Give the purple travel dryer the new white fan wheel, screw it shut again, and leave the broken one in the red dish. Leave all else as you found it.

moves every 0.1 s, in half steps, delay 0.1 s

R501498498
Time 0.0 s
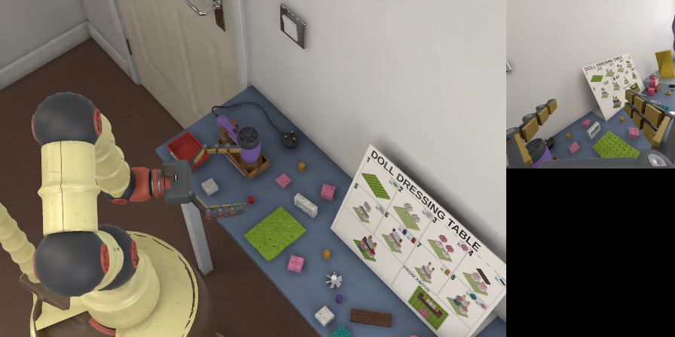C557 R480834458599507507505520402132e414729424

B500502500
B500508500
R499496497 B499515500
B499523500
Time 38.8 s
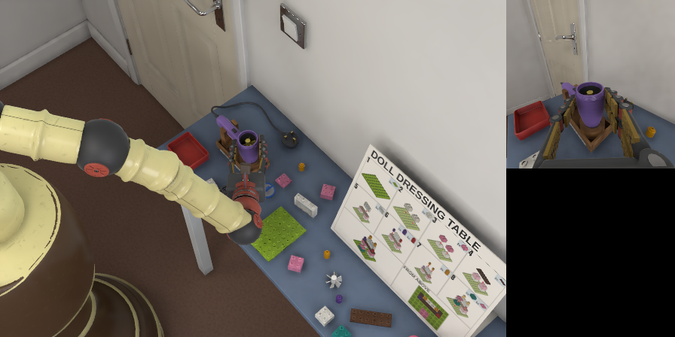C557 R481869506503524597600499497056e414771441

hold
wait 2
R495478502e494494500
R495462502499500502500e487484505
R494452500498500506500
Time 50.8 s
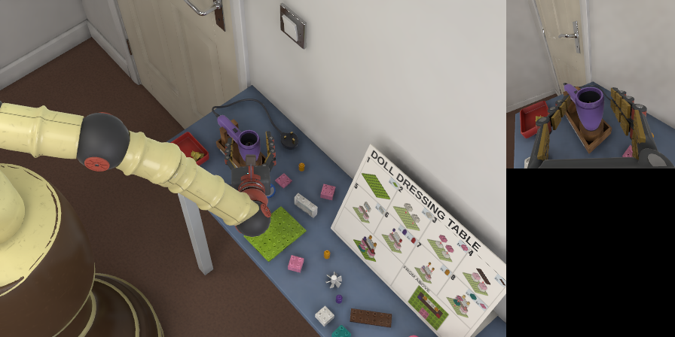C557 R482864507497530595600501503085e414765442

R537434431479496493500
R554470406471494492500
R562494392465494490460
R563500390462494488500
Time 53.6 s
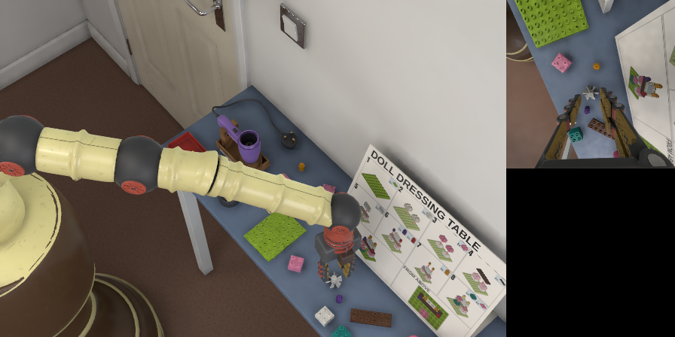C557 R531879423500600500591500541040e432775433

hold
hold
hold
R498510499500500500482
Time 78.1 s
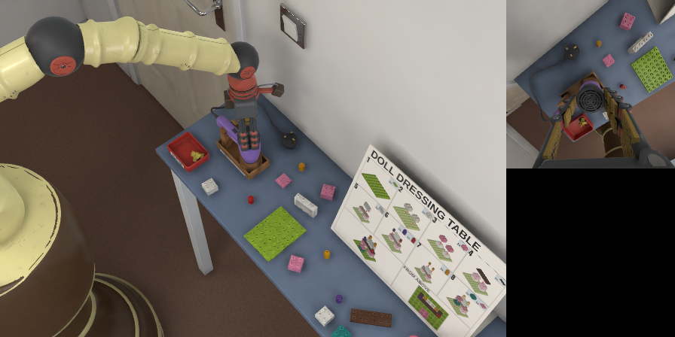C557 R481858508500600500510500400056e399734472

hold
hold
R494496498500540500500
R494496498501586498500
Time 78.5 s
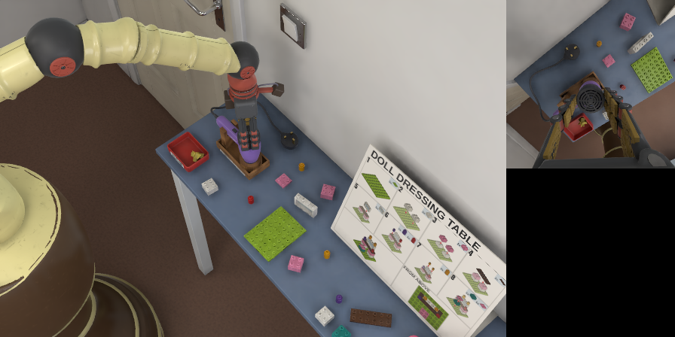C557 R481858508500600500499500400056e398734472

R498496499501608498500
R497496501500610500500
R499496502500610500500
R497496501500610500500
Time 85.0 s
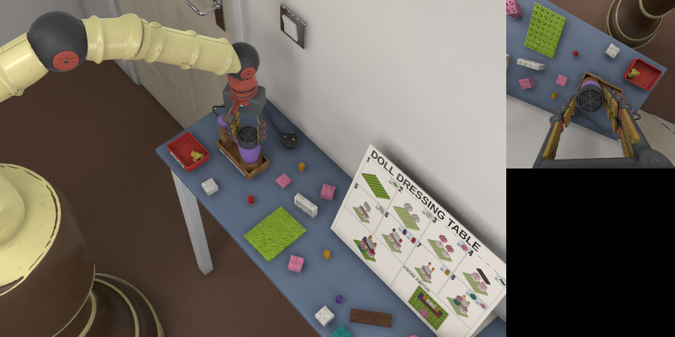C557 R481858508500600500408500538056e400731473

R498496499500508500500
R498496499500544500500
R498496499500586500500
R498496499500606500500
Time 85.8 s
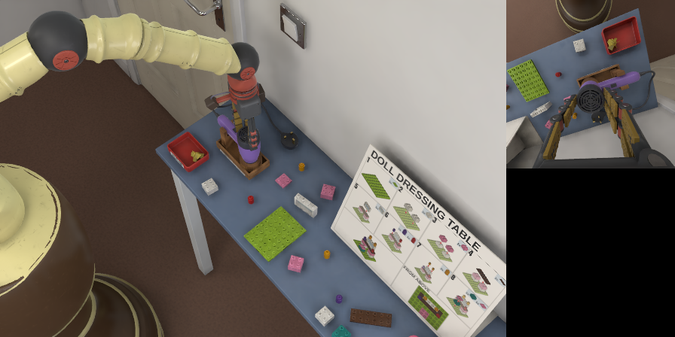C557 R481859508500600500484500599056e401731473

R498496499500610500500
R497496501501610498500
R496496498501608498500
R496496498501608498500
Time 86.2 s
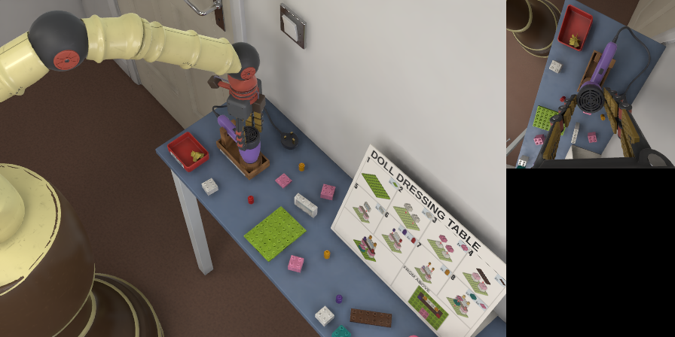C557 R481859508500600500560500580056e401731473

R498496499501610498500
R497496501501610498500
R497496501501608498500
R498496499501608498500
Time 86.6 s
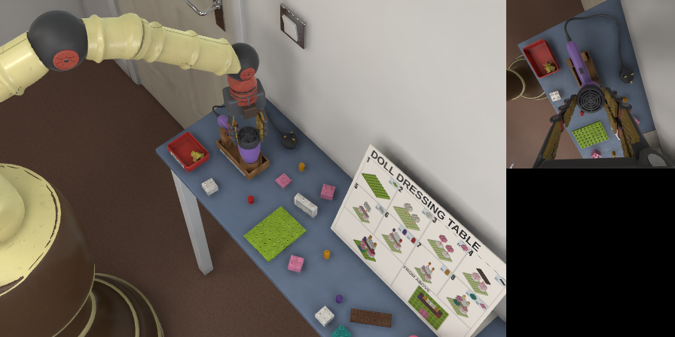C557 R481859508500600500599500512056e401731473

R498496499501608498500
R498496499501608498500
R498496499500602500512
R497496501500566500500
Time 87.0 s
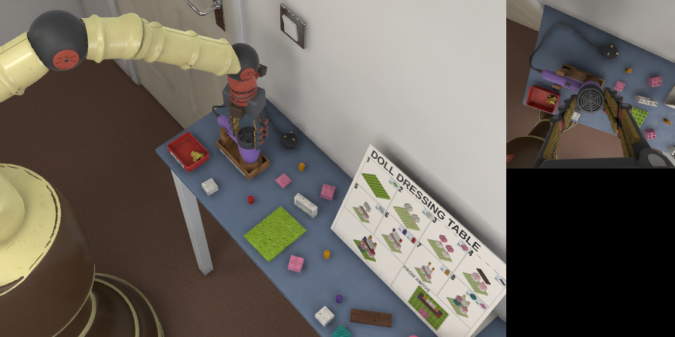C557 R481859508500600500578500437056e401731473

Re481542494
R496496498
hold
R496496498
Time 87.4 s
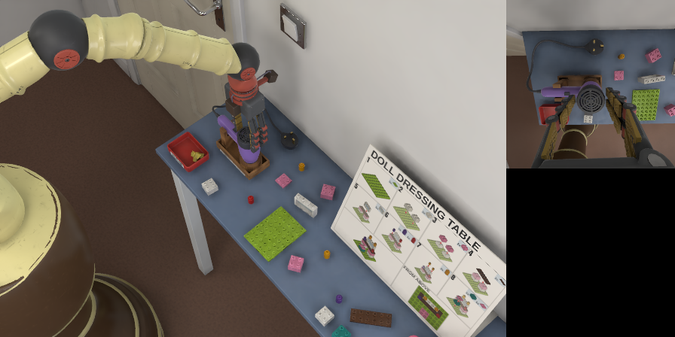C557 R481859508500600500564500423068e401731473

hold
hold
R496496498498456499500
R496496498500410500500
R497496501500392500500
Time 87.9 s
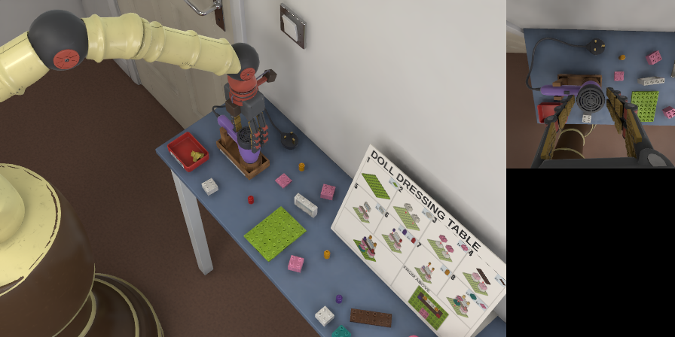C557 R481859508500600500579500439068e401730473

R498496499500392500500
R496496498500390500500
R496496498500390500500
R496496498500390500500
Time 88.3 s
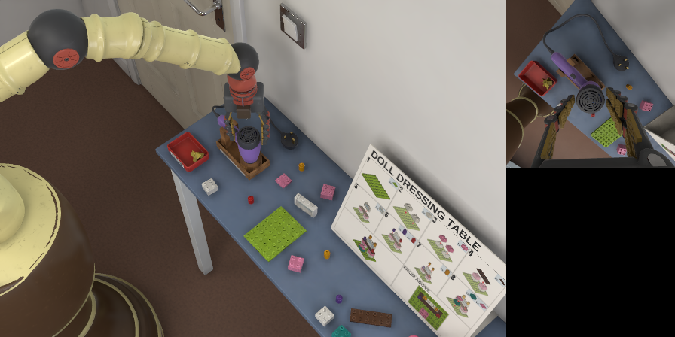C557 R481859508500600500599500515068e401730473

R498498499500390500500
R498498499499392502500
R498496499497392501500
R498496499500390500500
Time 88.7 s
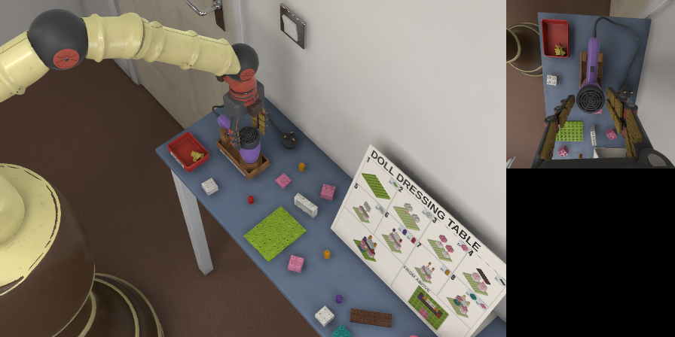C557 R481859508500600500565500576068e401730473

R496496500500390500500
R496494498500392500500
R498494499500392500500
R498496499500390500500
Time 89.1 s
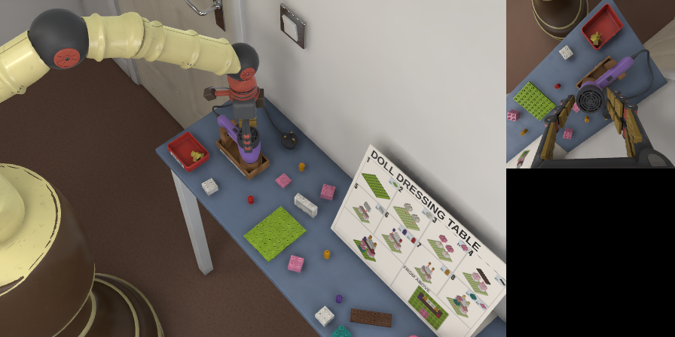C557 R481858508500600500480500598068e401730473

R498498499500390500500
R498496499500392500500
R496496498498398499500
R496496500498436499500
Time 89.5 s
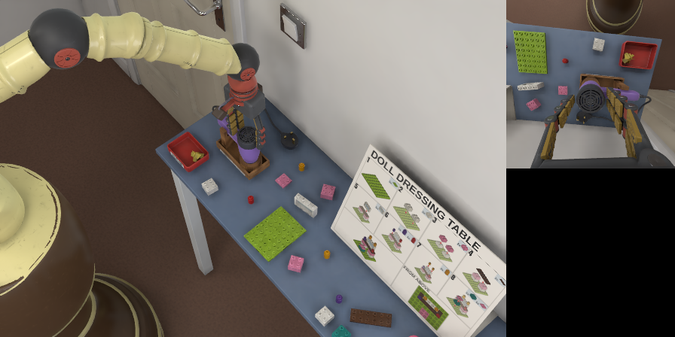C557 R481859508500600500416500554068e402730473

R496496500500476500500
hold
R498496499500500500460
R498496499500502500460
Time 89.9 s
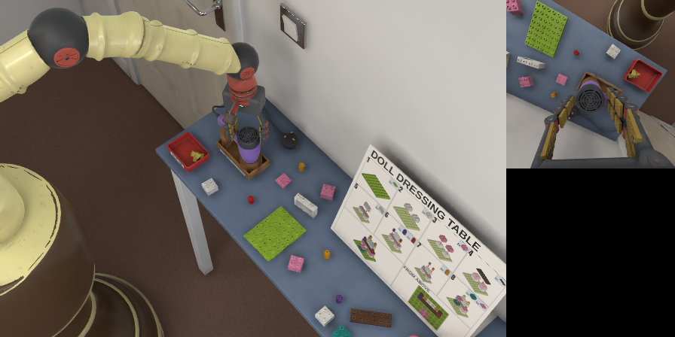C557 R481859508500600500407500536068e402730474

R498496499500502500460
R496496498
hold
hold
hold
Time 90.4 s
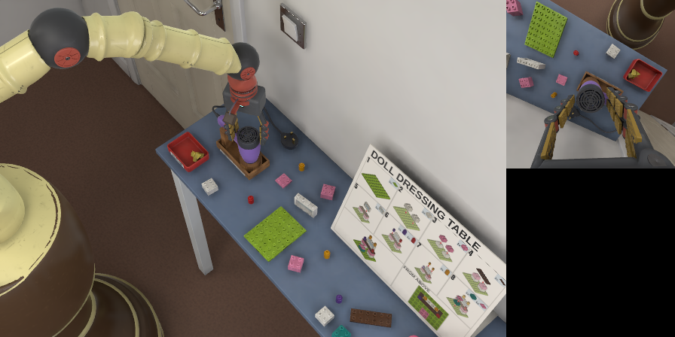C557 R481859508500600500407500537068e402730474

R498496499500500500460
R498496499500500500460
R496498498500500500490
R496498498501500498490
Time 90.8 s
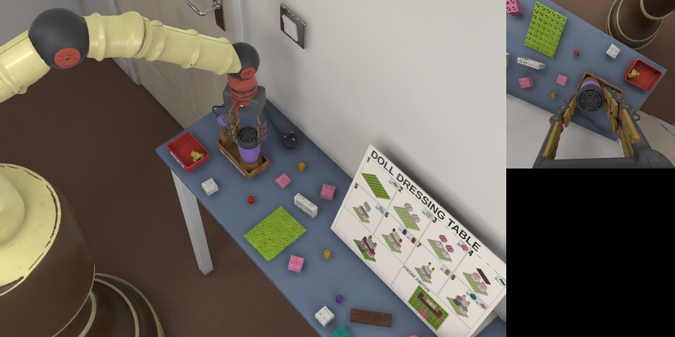C557 R481858508499600500407499537057e402730474

R496498500500500500490
R497498501500506500500
R498498499500544500500
R498498499501586498500
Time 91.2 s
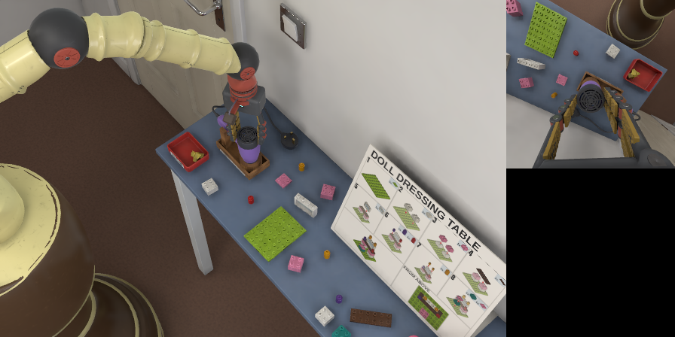C557 R481858508499600500409500542056e402730474

R496498498501606498500
R497498501501610498500
R497498501501610498500
R497498501501610498500
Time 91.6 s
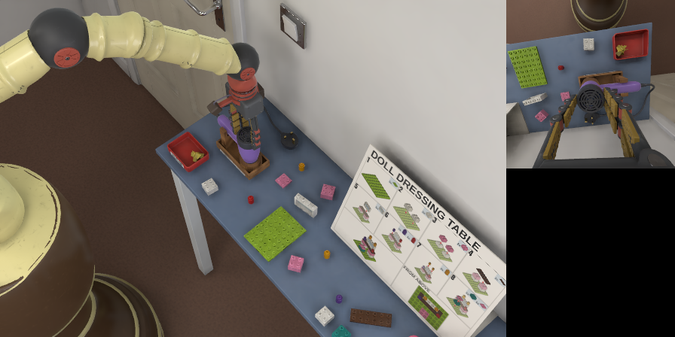C557 R481859508500600500454500589056e402730474

R496498498501610498500
R496498498501608498500
R498498499501608498500
R497498501500610500500
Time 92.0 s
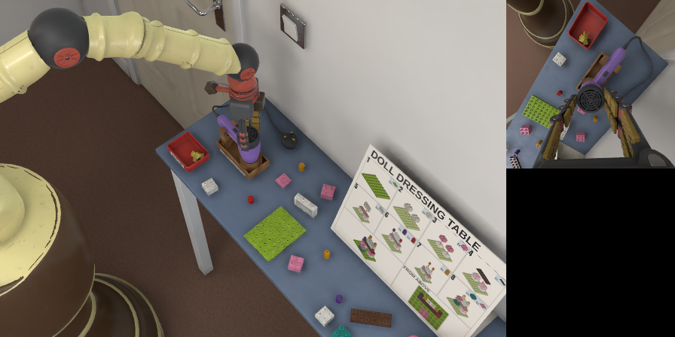C557 R481859508500600500542500591056e402729473

R497498501500610500500
R497498501501610498500
R496498498501610498500
R496498498501610498500
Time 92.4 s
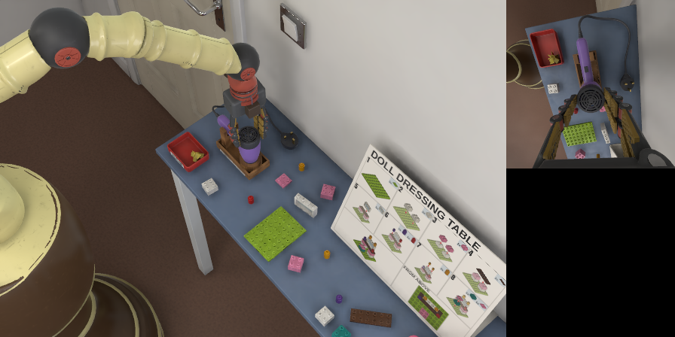C557 R481859508500600500595500532056e402729474

R498498499501608498500
R498498499500608500500
R498498499500610500500
R497498501498604499500
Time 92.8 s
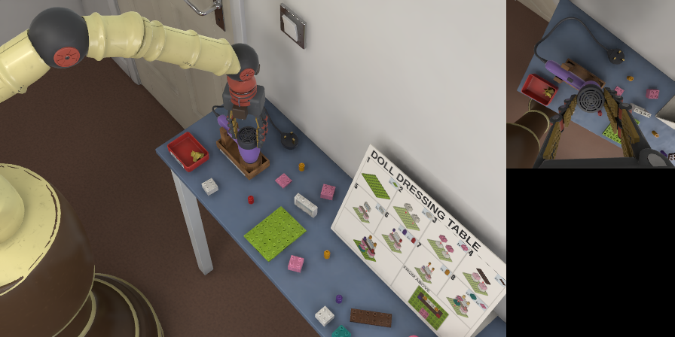C557 R481859508500600500593500463056e402729473

R497496501498566499500
R497498501500528500500
R500498500
Re497516501
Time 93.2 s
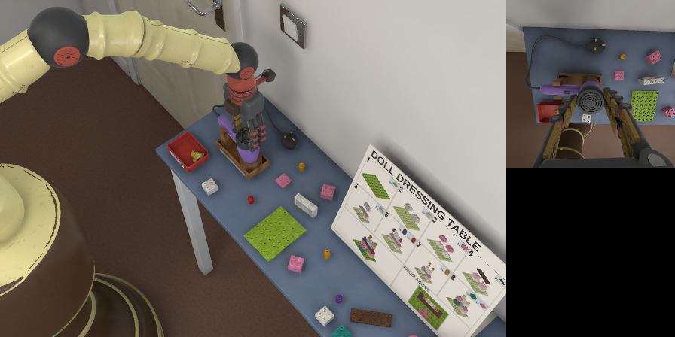C557 R481859508500600499567500425056e402729474

hold
hold
R500498500501506498516
hold
hold
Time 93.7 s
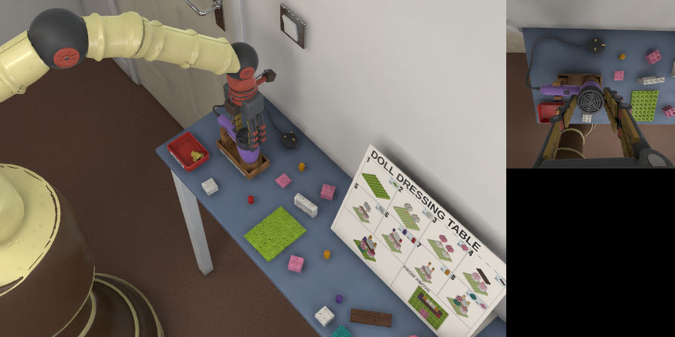C557 R481859508500600499567500425056e402730474

hold
hold
hold
hold
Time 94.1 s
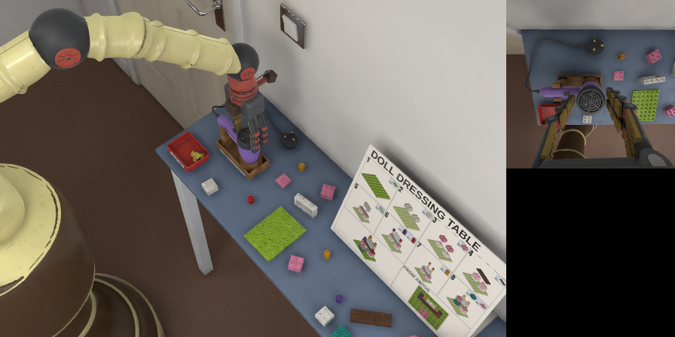C557 R481859508500600500565500424072e402730474

hold
hold
hold
R496470498
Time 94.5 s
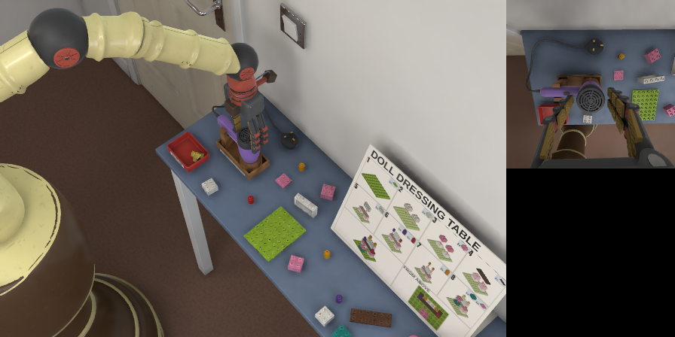C557 R481859508500600500565500424072e401730474

R494442498501498498500
R487416495503484493500
R478412491505466487518
R476420490505448478500
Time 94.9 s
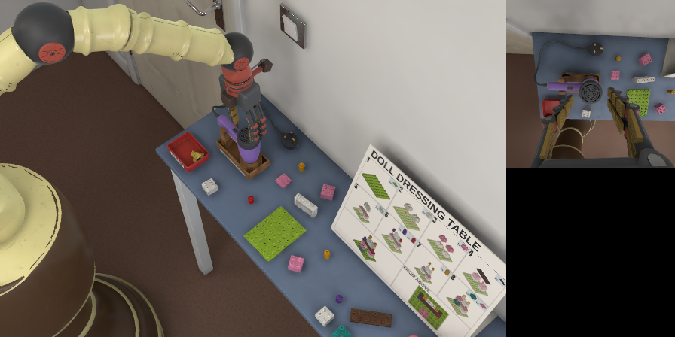C557 R480847508504600502570498429072e396724471

R474438489503436471500
R472450490500434468500
R470456490499434467500
R467460486495434465500
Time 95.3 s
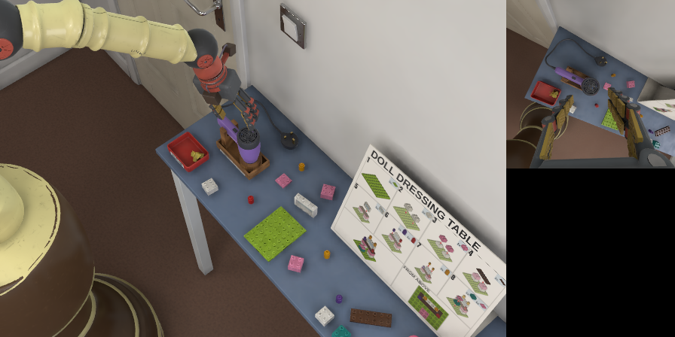C557 R474834505526596511594478473079e375710462

R463462485491436464500
R458464482488440462500
R456466482487446464500
R459472483487458473500
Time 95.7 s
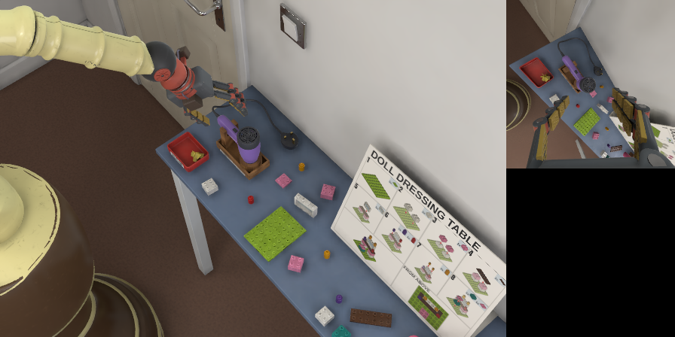C557 R466826501545587520586452517090e356705455

R467478486491472481500
R482488492495486491500
hold
R501498498
